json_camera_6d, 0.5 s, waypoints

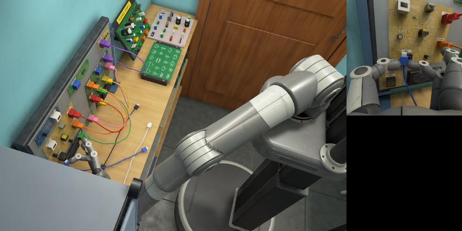R -373 168 1005, -79 -61 3, 54 -66 52, 13, tips 0 -20 157, 30 95 176, 0 16 160, -30 94 176. Base. Camera 1946, 11 -55 -83
{"arm": {"position": [-0.373, 0.168, 1.005], "rotation": [0.296, -0.430, -0.853, 0.537, -0.664, 0.520], "gripper": 0.013, "thumb": [0.000, -0.020, 0.157], "index": [0.030, 0.095, 0.176], "middle": [0.000, 0.016, 0.160], "ring": [-0.030, 0.094, 0.176]}, "base": [0.000, 0.000, 0.000]}

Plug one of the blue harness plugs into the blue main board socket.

{"arm": {"position": [-0.375, 0.168, 1.005], "rotation": [0.293, -0.431, -0.853, 0.537, -0.664, 0.520], "gripper": 0.000, "thumb": [0.000, -0.018, 0.156], "index": [0.030, 0.106, 0.171], "middle": [0.000, 0.012, 0.158], "ring": [-0.030, 0.105, 0.171]}, "base": [0.000, 0.000, 0.000]}
